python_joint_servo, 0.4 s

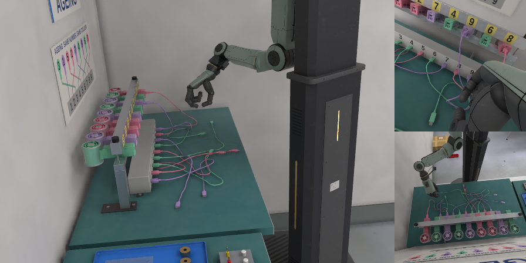R joints -4 -5 96 41 -84 -56, 408 177 107, -24 14 -96, 44 90 2, 4, tips 22 40 129, 24 73 131, 8 52 90, -13 49 80. Torso joints 841. Base. Camera -1086 1090 713, 80 -47 -38, -53 -84 -7
arm.servo_j([-0.075, -0.079, 1.677, 0.707, -1.471, -0.974])
arm.gripper.move(0.004)
arm.move_thumb(0.022, 0.040, 0.129)
arm.move_index(0.024, 0.073, 0.131)
arm.move_middle(0.008, 0.052, 0.090)
arm.move_ring(-0.013, 0.049, 0.080)
torso.move(0.841)
base.move(0.000, 0.000, 0.000)

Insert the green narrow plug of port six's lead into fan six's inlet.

arm.servo_j([-0.033, 0.087, 1.412, 0.661, -1.756, -1.469])
arm.move_ring(-0.013, 0.049, 0.079)
